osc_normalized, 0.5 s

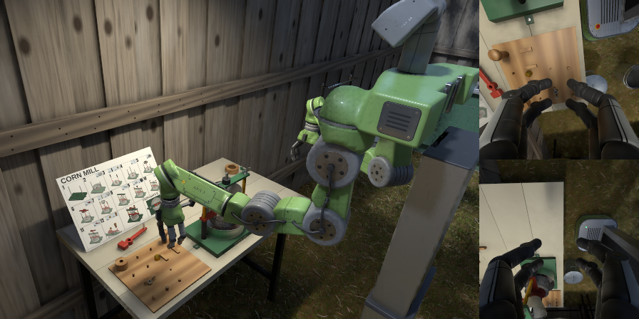R 458 -376 252, 0 14 -99, -100 -1 0, 53, tips 18 -35 146, 18 35 146, -18 35 146, -18 -35 146. L 523 321 167, 0 -1 -100, -98 21 0, 22, tips 19 19 147, 18 -19 146, -18 -19 146, -18 19 147. Base. Camera -178 856 932, 56 -69 -46, -75 -66 7

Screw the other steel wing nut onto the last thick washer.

[0.001, 0.002, 0.000, 0.000, 0.000, 0.000, 0.15, 0.000, 0.000, 0.000, 0.000, 0.000, 0.000, 0.000, 0.000, 0.000, 0.000, 0.000, 0.000, 0.138, 0.411, -0.542, 0.007, 0.000, 0.286, 0.65, 0.000, 0.000, 0.000, 0.000, 0.000, 0.000, 0.000, 0.000, 0.000, 0.000, 0.000, 0.000, 0.000, 0.000, 0.000]
